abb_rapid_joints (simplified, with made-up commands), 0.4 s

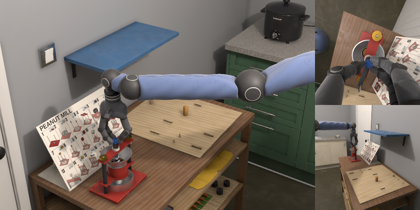R joints 64 -2 -4 31 33 -95 -17, 1102 -225 1036, -1 1 -100, 98 -21 -1, 10, tips 0 -16 176, 15 16 178, -15 17 178. Torso joints 916. Base. Camera 760 1350 2129, 9 -86 -51, -99 -10 -1
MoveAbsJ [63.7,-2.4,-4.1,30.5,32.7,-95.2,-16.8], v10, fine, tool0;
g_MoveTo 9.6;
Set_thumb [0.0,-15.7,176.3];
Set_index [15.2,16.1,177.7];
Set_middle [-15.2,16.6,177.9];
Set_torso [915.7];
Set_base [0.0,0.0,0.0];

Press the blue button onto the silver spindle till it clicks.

MoveAbsJ [63.7,-2.4,-4.0,30.4,32.6,-95.1,-16.7], v10, fine, tool0;
g_MoveTo 0.0;
Set_thumb [0.0,-3.7,171.2];
Set_index [15.2,7.3,174.3];
Set_middle [-15.2,5.9,174.0];
